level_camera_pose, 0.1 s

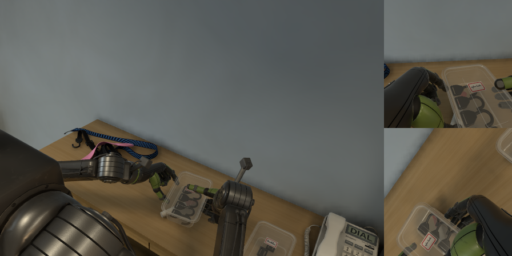R 68 648 653, -67 40 62, 60 78 15, 79, tips 15 -12 123, 21 85 128, 4 78 124, -13 76 123, -28 104 102. L -24 665 693, 60 79 -12, -32 10 -94, 41, tips 13 -9 124, 15 -86 125, 7 -43 73, -10 -41 64, -22 -39 58. Camera 1535, 3 53 85, 100 -6 0
R517662413433540562560578515079t500500500i500500500m500500500r500500500l500500500 L494666423560579488468510406041t500500500i500500500m500500500r500500500l500500500

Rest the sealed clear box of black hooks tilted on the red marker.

R514666414432537563558579517077i500500501m500498499r500497500 L491669424559580489468511406041t502500500m500500499
